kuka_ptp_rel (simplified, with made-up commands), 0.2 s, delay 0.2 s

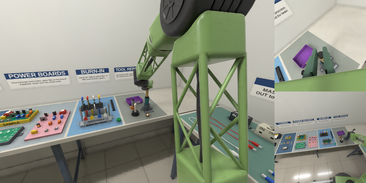R joints -5 13 114 -85 27 106, 828 -46 949, 72 -39 -57, -48 -88 0, 16. Torso joints 288. Base. Head -10 22. Camera 31 179 1248, 91 -16 -37, -17 -99 0

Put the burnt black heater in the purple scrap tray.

PTP_REL {A1 0.02, A2 -0.76, A3 -1.44, A4 4.24, A5 0.23, A6 -4.77}
GRIP(0.0)
